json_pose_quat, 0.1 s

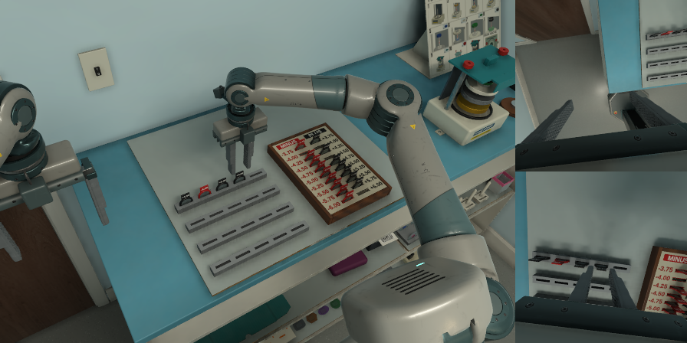R 679 -125 89, 0 0 -100, -1 -100 0, 36. L 501 319 327, 0 0 -100, 0 -100 0, 128. Base. Camera 21 271 917, 55 -38 -74, -52 -85 5
{"right": {"position": [0.679, -0.125, 0.089], "rotation": [0.001, 1.000, -0.007, -0.001], "gripper": 0.036}, "left": {"position": [0.501, 0.319, 0.327], "rotation": [0.000, 1.000, 0.001, -0.001], "gripper": 0.128}, "base": [0.000, 0.000, 0.000]}

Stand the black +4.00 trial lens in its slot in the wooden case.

{"right": {"position": [0.679, -0.126, 0.067], "rotation": [0.001, 1.000, -0.007, 0.000]}, "left": {"position": [0.501, 0.319, 0.328]}}
